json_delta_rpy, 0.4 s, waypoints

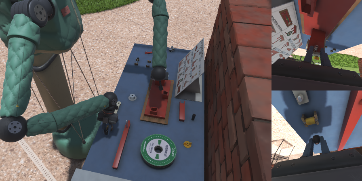R 467 -422 46, -3 -46 -89, 100 -3 -2, 22. L 719 14 155, -1 69 -72, -100 -4 -3, 23. Base. Camera 800 -1126 1131, -15 70 -70, 98 22 0

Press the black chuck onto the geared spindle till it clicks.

{"right": {"position": {"x": 60.8, "y": 113.4, "z": 43.7}, "rotation": {"roll": 21.5, "pitch": 10.5, "yaw": -7.3}, "grip": 0.00}, "left": {"position": {"x": -23.2, "y": -18.1, "z": 13.1}, "rotation": {"roll": -11.4, "pitch": -13.6, "yaw": 20.1}}}
